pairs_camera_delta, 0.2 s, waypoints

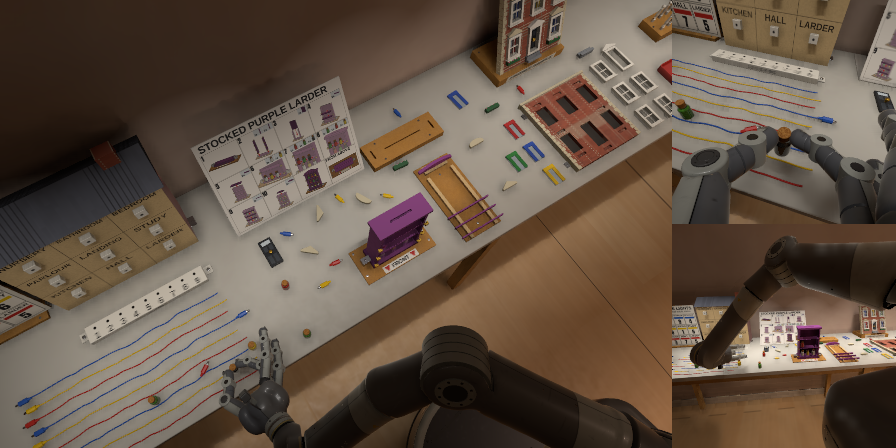R -232 342 1150, -61 -41 67, 71 -67 24, 11, tips 0 -18 176, 30 105 171, 0 16 178, -30 106 170. Base. Camera 1300, 0 -39 -92

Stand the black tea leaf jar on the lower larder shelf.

position x=+54 y=-31 z=+9 rotation rx=+0.0 ry=+1.4 rz=+2.7 grip=-11 thumb thumb_x=+0 thumb_y=+4 thumb_z=-1 index index_x=+0 index_y=+0 index_z=+0 middle middle_x=+0 middle_y=-6 middle_z=-2 ring ring_x=+0 ring_y=+0 ring_z=+0 | base forward=+0 left=+0 turn_left=+0.0
